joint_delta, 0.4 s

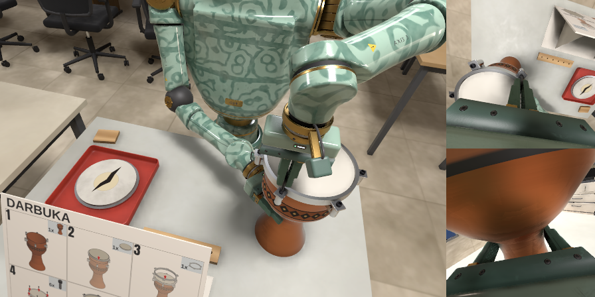R joints 28 -7 -57 75 -24 -11 -138, 486 222 129, 63 77 -10, 77 -63 0, 82. L joints 125 25 -117 77 147 -99 75, 568 168 340, 0 0 -100, 0 -100 0, 4. Torso joints 297. Base. Camera 895 109 732, -68 -12 -72, -23 97 5

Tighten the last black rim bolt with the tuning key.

R499500500502500498500490 L487508525499490479420497 B500500500
